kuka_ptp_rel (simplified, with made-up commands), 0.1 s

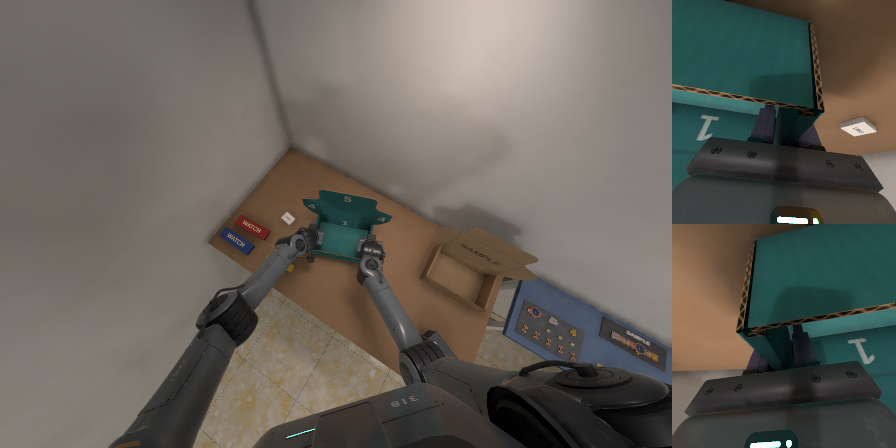R joints -3 -11 -3 72 30 -39 0, 455 -218 28, 42 -21 -88, 44 90 0, 26. L joints 38 -1 -75 35 -17 -26 61, 552 -9 28, 42 -20 -89, 43 90 0, 26. Torso joints 661. Base. Camera 214 -14 968, 35 -9 -93, -24 -97 0

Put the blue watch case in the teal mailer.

L: PTP_REL {A1 0.02, A2 -0.07, A3 0.01, A4 -0.19, A5 0.00, A6 0.11, A7 -0.04}
